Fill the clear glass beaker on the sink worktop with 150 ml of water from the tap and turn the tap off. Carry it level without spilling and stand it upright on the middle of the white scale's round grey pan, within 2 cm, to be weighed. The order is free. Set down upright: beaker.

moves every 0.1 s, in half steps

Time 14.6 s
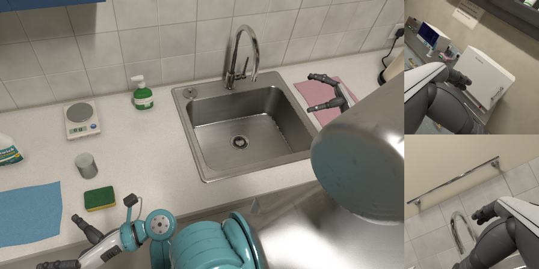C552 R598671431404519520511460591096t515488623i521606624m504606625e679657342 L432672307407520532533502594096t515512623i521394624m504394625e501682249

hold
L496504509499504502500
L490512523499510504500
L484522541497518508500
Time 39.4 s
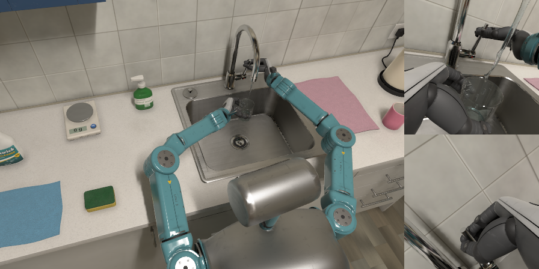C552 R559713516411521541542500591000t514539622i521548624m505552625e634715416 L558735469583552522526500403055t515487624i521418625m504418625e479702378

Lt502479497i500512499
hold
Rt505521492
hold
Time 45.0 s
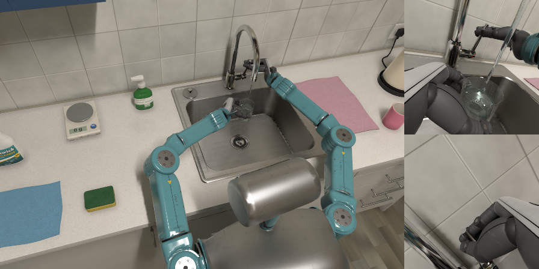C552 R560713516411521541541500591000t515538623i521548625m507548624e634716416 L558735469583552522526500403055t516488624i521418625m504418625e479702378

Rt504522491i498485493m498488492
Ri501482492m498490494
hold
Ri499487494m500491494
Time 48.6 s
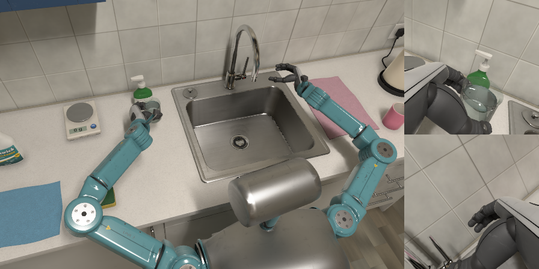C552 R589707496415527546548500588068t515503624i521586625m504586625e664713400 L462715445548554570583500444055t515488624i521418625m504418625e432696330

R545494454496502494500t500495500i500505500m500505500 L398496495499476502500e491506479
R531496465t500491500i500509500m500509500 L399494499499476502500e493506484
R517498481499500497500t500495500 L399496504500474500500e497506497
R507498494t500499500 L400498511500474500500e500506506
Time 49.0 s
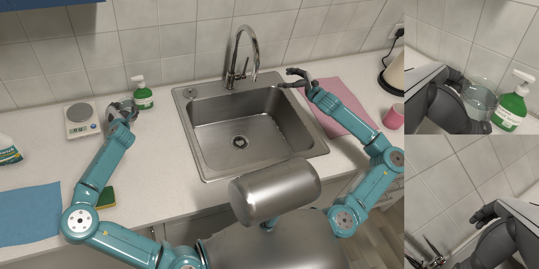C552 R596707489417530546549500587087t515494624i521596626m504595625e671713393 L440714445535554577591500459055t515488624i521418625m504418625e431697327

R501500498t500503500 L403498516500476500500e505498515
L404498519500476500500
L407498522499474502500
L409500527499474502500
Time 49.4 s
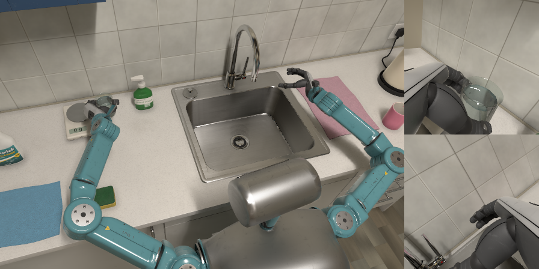C552 R596707488417531546549500587085t515497624i521597626m504597625e671713393 L419714449520554581597500476055t515488624i521418625m504418625e432697332

L409500532502476501500
L410500535502476501500
L417502533500478500500
L429500531500480500500
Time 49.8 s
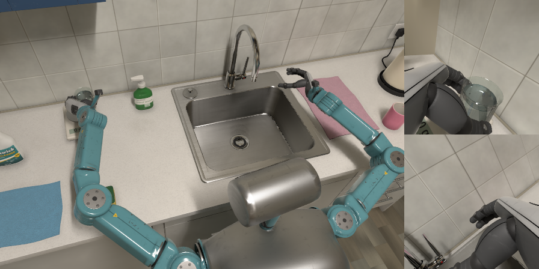C552 R596707488417531546548500587085t515497624i521597626m504597625e671713393 L399714456507554584600500492055t515487624i521418625m504418625e437699343

L443500524501484503500
L462498519501488503500
L478498511502492501500
hold
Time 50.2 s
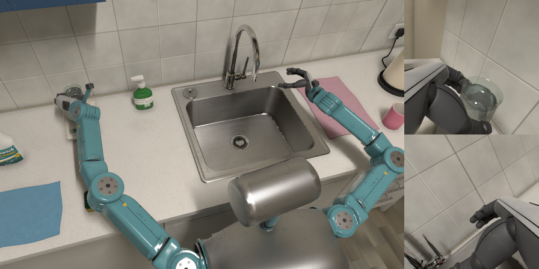C552 R596707489417531546548500587085t515497624i521597626m504597625e671713393 L390715460499554584600500501055t515488624i521418625m504418625e442702353

hold
L500500500
hold
hold
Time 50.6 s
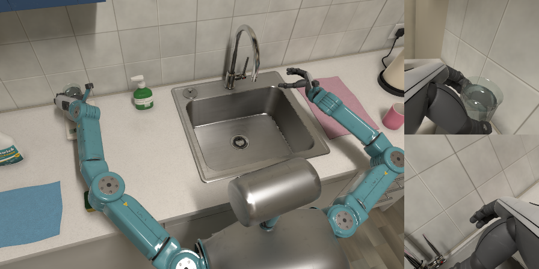C552 R596707488417531546548500587085t515497624i521597626m504597625e671713393 L389715460499554584600500502055t515488624i521418625m504418625e442702353

hold
hold
hold
hold
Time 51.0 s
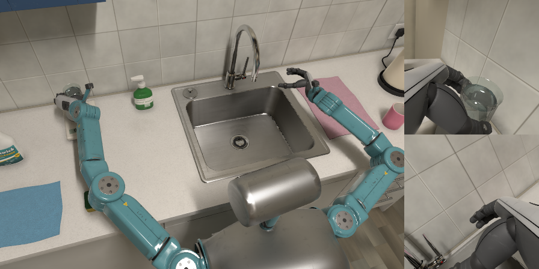C552 R596707488417531546548500587085t515497624i521597626m504597625e671713393 L389715460499554584600500502055t515488624i521418625m504418625e442702353

hold
hold
hold
hold
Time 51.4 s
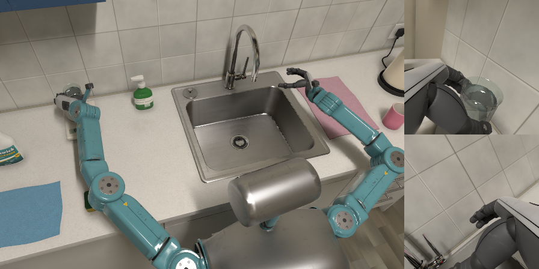C552 R596707488417531546548500587085t515497624i521597626m504597625e671713393 L389715460499554584600500502055t515488624i521418625m504418625e442702353

hold
L500500500
L501508498
L499520497498500499500e499498493
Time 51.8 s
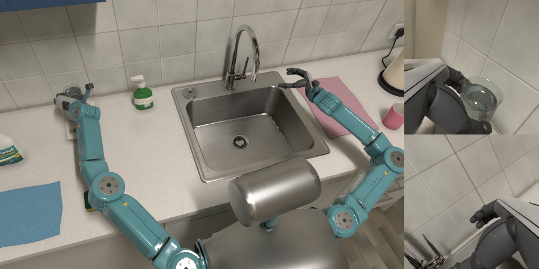C552 R596707488417531546548500587085t515497624i521597626m504597625e671713393 L389715460499554584600500502055t515488624i521418625m504418625e442702353

L498530495
L498534495497500501500
L498530495
L499524497
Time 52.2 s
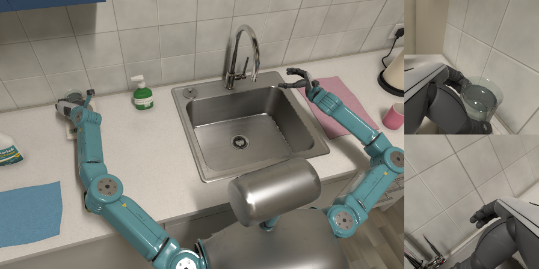C552 R596707488417531546548500588085t515497624i521597626m504597625e671713393 L389722459498555583600500502055t515488624i521418625m504418625e441703351

L502518501
L500514500
hold
hold
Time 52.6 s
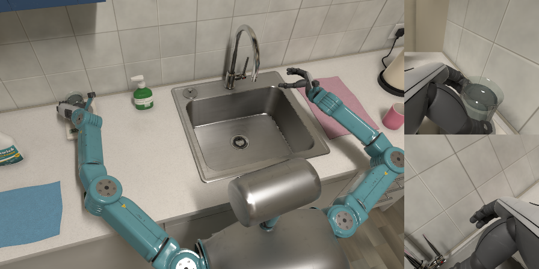C552 R596706488417531546548500587085t515497624i521597626m504597625e671713393 L389725459498555584600501502055t516487624i521418625m505418625e440704351

hold
R500500500
hold
hold
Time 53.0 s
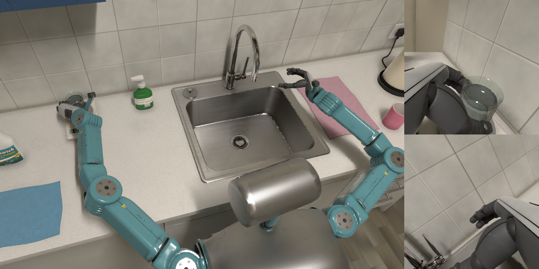C552 R596707488417531546548500587085t515497624i521597626m504597625e671713393 L389725459498555583600501502055t516488624i521418625m505418625e440704351

Lt501486498i499508499m500505499
L500502500t500497500i500502500m500501500
Lt500501500i500499500m500499500
Lt500501500i500499500m500499500
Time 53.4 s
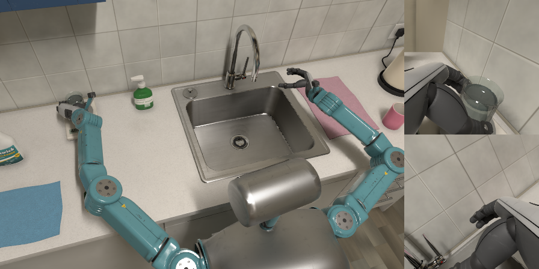C552 R596707488417531546548500587085t515497624i521597626m504597625e671713393 L389725459498555583600501502057t517489624i521417625m505417625e440704351

L500500500t500502500i500498500m500498500
Lt500502500i500498500m500497500
Lt499507500i500494500m500493500
Lt499508500i500494500
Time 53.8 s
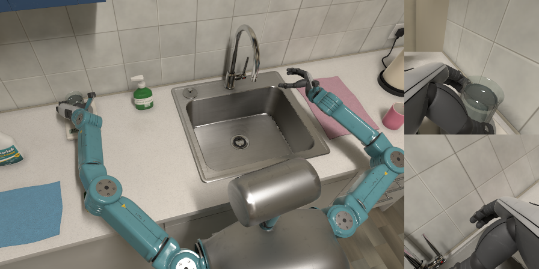C552 R596707488417531546548500587085t515497624i521597626m504597625e671713393 L389725459498555583600500502064t517492625i521413625m505413625e440704351

Lt499506500
hold
hold
L501498498t499501500i500498500m499498500
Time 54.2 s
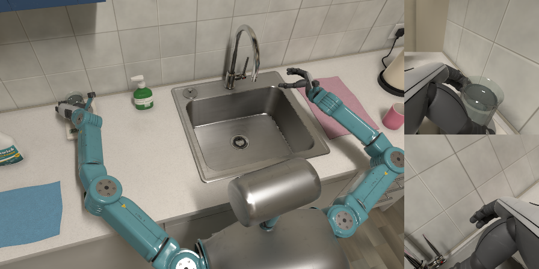C552 R596706488417531546548500587085t515497624i521597626m504597625e671713393 L389725459498555583600500502074t516498625i521409625m505409625e440704351

L501490487
L500482474t500502500i500497500m500497500
L501470460t500504500i500496500m500496500
L504462448t500503500i500498500m500497500
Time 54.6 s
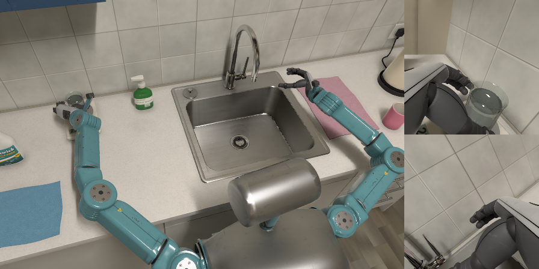C552 R596707488417531546548500588085t515497624i521597626m504597625e671713393 L389721454498555583600501502080t515501625i522406625m504406625e437702345

L513456436t500505500i500495500m500495500
L523458429t500502500i500497500m500497500e472480420
L533464429t500505500i500495500m500495500e474494422
L535470436t500503500i499498500m500497500e478506433
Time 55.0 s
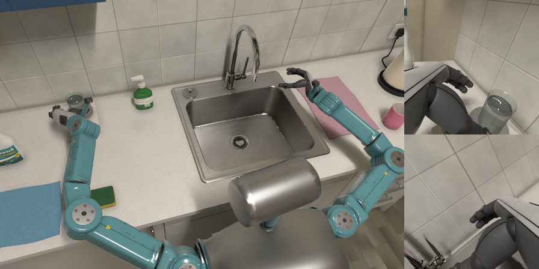C552 R596706488417531546548500588085t515497624i521597626m504597625e671713393 L394712440498555584600501502090t515506624i522400625m504401625e431699329

L528478453t500503500i499497500m500497500
L519484469i500499500
L509492484
hold
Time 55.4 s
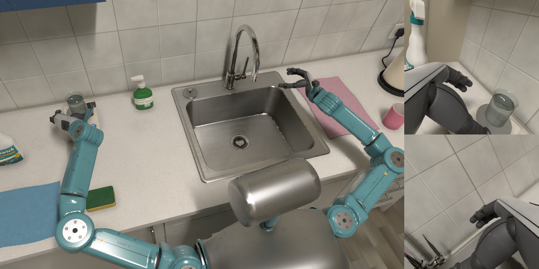C552 R596706488417531546548500588085t515497624i521597626m504597625e671713393 L398709432498555583600501502095t515508624i521398625m504398625e429700322

L500502500
hold
hold
hold
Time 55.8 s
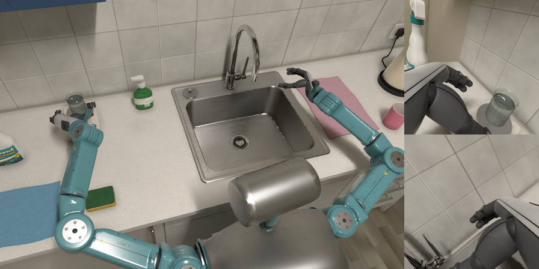C552 R596706488417531546548500588085t515497624i521597626m504597625e671713393 L398709432498555583600500502095t515508624i521398625m504398625e429700322

hold
hold
hold
hold
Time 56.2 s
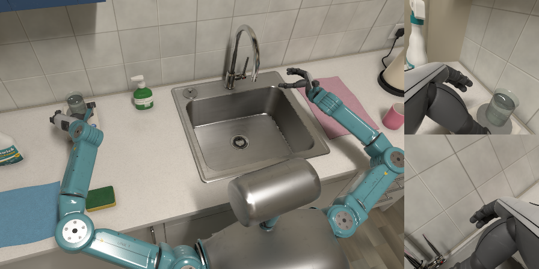C552 R596707488417531546548500588085t515497624i521597626m504597625e671713393 L398709432498555583600500502095t515508624i521398625m504398625e429700322

hold
hold
hold
hold
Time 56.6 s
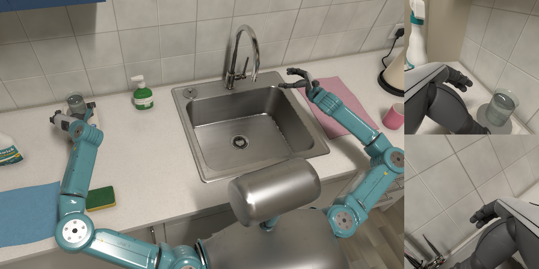C552 R596707488417531546548500587085t515497624i521597626m504597625e671713393 L398709432498555583600500502095t515508624i521398625m504398625e429700322

hold
hold
hold
hold
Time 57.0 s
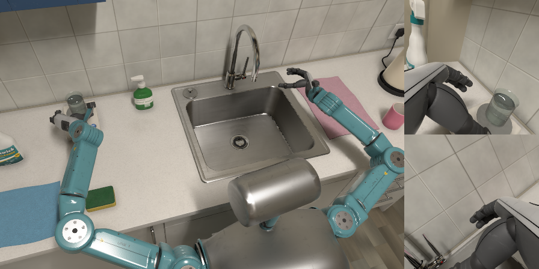C552 R596707488417531546548500588085t515497624i521597626m504597625e671713393 L398709432498555583600500502095t515508624i521398625m504398625e429700322

done
